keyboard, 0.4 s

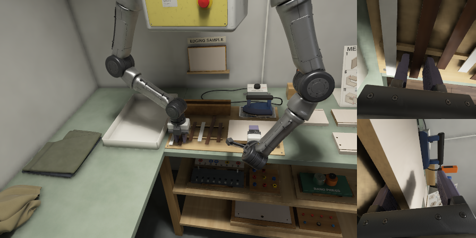R 240 730 838, 21 20 96, 4 -98 20, 70. L -84 757 899, 0 100 0, 97 0 -22, 28. Base. Camera 778, -7 58 81, 99 13 0

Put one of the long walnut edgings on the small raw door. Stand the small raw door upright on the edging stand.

R> d1 w4 L> f2
